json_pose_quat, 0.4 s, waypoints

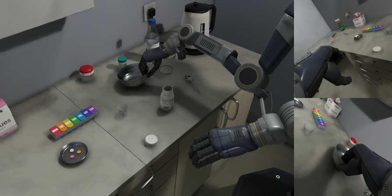R 545 -473 821, 25 -6 -97, 94 -22 26, 0, tips 16 41 124, 21 56 126, 5 52 124, -12 50 122, -27 54 109. L 508 31 897, 31 -21 -93, -94 10 -33, 65, tips 15 -7 125, 21 -86 126, 3 -87 126, -12 -87 122, -28 -89 109. Camera 765 431 1475, -18 -74 -64, -97 25 -2
{"right": {"position": [0.545, -0.473, 0.821], "rotation": [0.103, 0.776, 0.617, 0.081], "gripper": 0.000, "thumb": [0.016, 0.041, 0.124], "index": [0.021, 0.056, 0.126], "middle": [0.005, 0.052, 0.124], "ring": [-0.012, 0.050, 0.122], "little": [-0.027, 0.054, 0.109]}, "left": {"position": [0.508, 0.031, 0.897], "rotation": [0.047, -0.645, 0.740, -0.184], "gripper": 0.065, "thumb": [0.015, -0.007, 0.125], "index": [0.021, -0.086, 0.126], "middle": [0.003, -0.087, 0.126], "ring": [-0.012, -0.087, 0.122], "little": [-0.028, -0.089, 0.109]}}

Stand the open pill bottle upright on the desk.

{"right": {"position": [0.545, -0.473, 0.829], "rotation": [0.100, 0.776, 0.617, 0.082], "thumb": [0.017, 0.062, 0.115], "index": [0.020, 0.041, 0.120], "middle": [0.005, 0.048, 0.122], "ring": [-0.012, 0.047, 0.121], "little": [-0.028, 0.054, 0.109]}, "left": {"rotation": [0.046, -0.645, 0.740, -0.183], "thumb": [0.016, -0.007, 0.125], "middle": [0.003, -0.088, 0.126], "ring": [-0.012, -0.086, 0.122], "little": [-0.028, -0.089, 0.110]}}
